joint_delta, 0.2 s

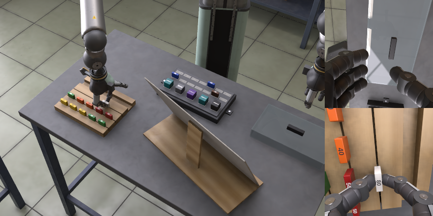R joints 85 49 -120 71 -59 10 -38, 538 -434 908, -7 3 -100, -88 46 7, 3, tips 0 -12 144, 23 94 137, 0 9 145, -23 98 133. L joints 105 33 -124 82 -70 17 -69, 587 277 1056, -6 3 -100, 89 -45 -7, 29, tips 0 24 145, 23 -23 147, 0 -23 147, -23 -23 147. Torso joints 890. Base. Camera 1553 -99 2075, -65 -8 -76, -11 99 -1

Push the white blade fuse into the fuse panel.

R505504501508496498502497t500515493i500496503m500479488r500494505 L500500500500500500500501t500500500i500500500m500500500r500500500 B500500500
